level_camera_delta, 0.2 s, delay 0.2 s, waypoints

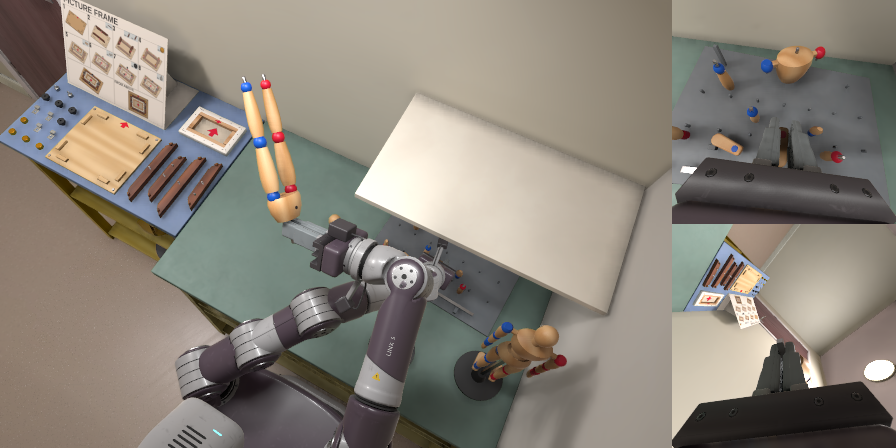R -71 735 353, -83 23 50, -54 -55 -63, 7. L 290 1206 478, 38 74 55, 82 0 -57, 16. Base. Camera 1284, 0 90 44, 100 0 0

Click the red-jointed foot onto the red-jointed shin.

R501500500501501500493 L494490502500500500484 B500500500
